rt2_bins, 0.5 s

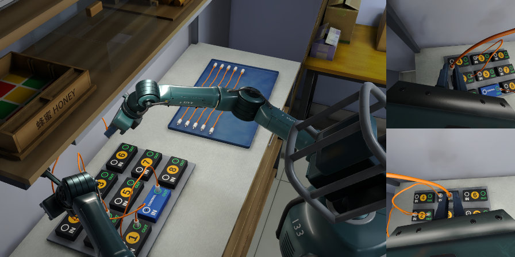R 717 -134 1075, 63 10 -77, 16 -99 1, 12. L 694 156 1072, 60 -23 -77, -35 -94 0, 13. Base. Camera 135 634 1882, 28 -70 -65, -93 -37 0

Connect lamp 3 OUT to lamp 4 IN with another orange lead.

0 149 128 45 127 128 127 255 155 117 46 129 127 126 255 128 128 128
